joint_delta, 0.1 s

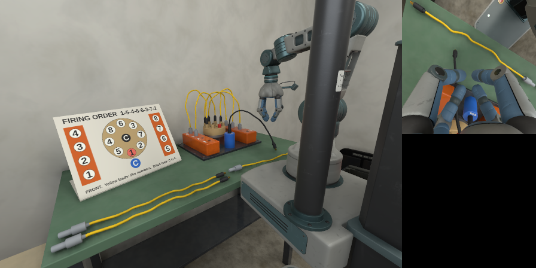R joints 57 -65 -18 126 6 72 -84, 383 -123 183, -1 -4 -100, 7 100 -4, 22, tips 0 -20 158, 20 0 158, 0 21 157, -21 0 157. Torso joints 577. Base. Camera -284 476 355, 90 -33 -27, -36 -93 -5

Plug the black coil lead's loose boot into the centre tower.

R521518513493471503464501t500500501i500500500m500500500r500500500 B500500500
